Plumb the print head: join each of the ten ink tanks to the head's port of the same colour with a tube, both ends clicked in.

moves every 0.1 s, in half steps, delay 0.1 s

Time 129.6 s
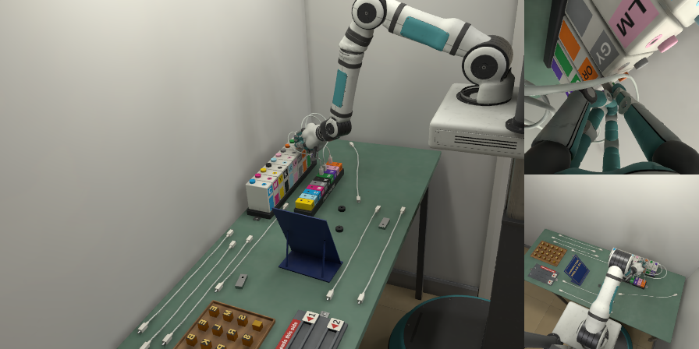C530 R516714676449552569471414543000t500501638i511498652m508508647r493508647l489498652e573584618

hold
Rl547513464
R500502504497500499500i455513466m480474475r520474475l546513466
R496500511493500495500t500500499i467509478m485482484r514482484l534509478
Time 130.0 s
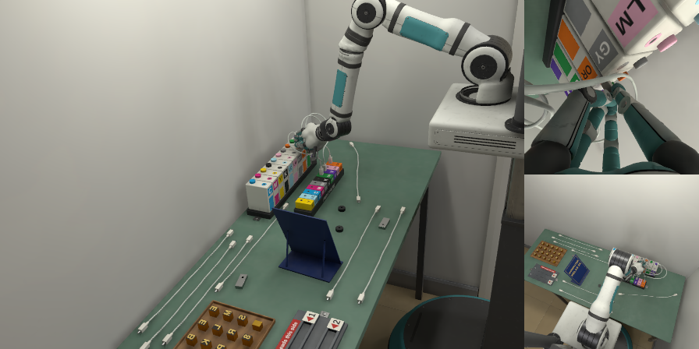C530 R516714676449552569471414543000t500500638i511498652m507507647r493508647l489498652e573584618

R495496512492500493500t500489505i492501493m496497495r504497495l509501493
R503490501494500496500t500482508i506497495m503507500r496507500l494497495
R515480486t500492507i500500494m499503501r500503501l500499494
R529464465t500493504i502500493m501507502r499506502l497499493
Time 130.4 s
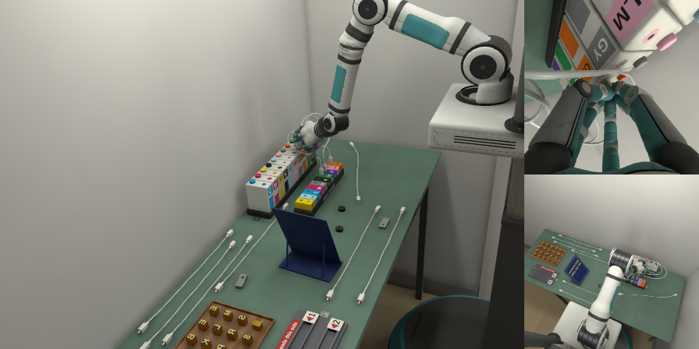C530 R516713676451556567469417547008t500488644i513495649m509509645r492509645l487496649e575582618

R536460455t500495501i505499497m503506501r497505501l494498497
R521476471t500491501i508497500m505507500r495507500l492497500
Rl493498502
hold
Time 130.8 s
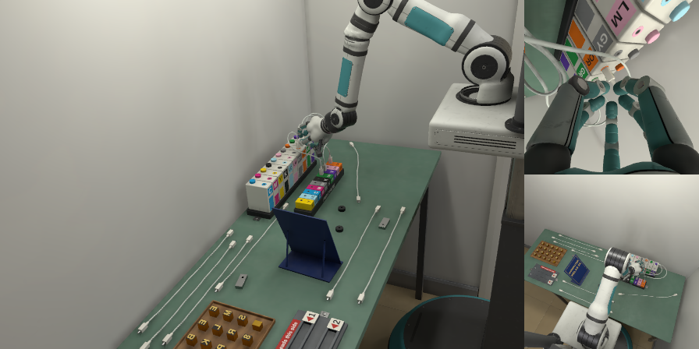C530 R521707669451556567469417547023t500481647i518494645m511516647r489516647l482494645e577574614

R504500503m501501500r499501500
R506492499i501500501
R510464497496502500500
R513434495490504503500
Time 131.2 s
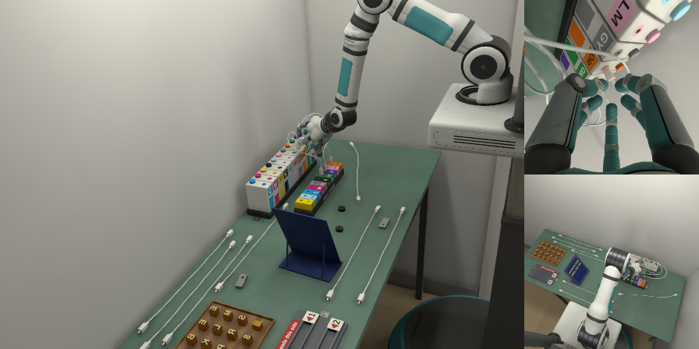C530 R521706669451557566469418547028t500478647i521493646m513518647r487518647l479493646e577573614

R519410493483506506500
R524398490477508507500
R528394488471510510500
R533398486469510509500
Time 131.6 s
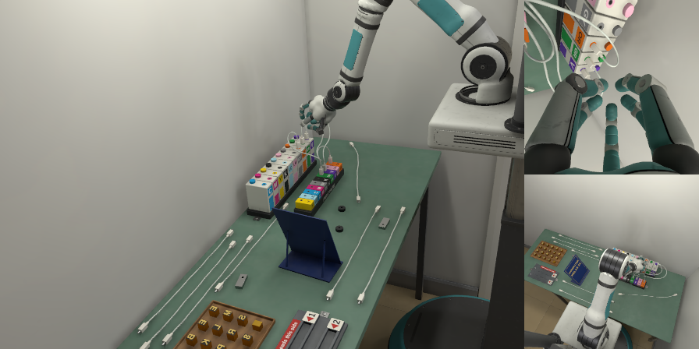C530 R525686667452564560475424560028t500478647i521493647m513518647r487518647l479493646e590556609

R546406479468510507500
R557420471467510505500
R571444464467510501500
R580468462465508497500
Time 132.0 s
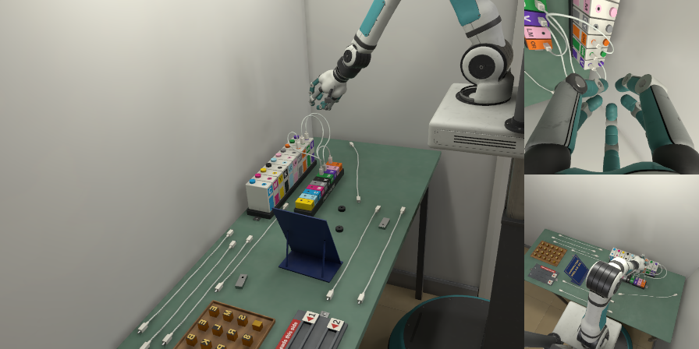C530 R536667661452574547484440579028t500478647i521493647m513518647r487518647l479493646e613539600

R578492463465506493500
R571512467467504488500
R556530474467504488500
R546542481467504488500
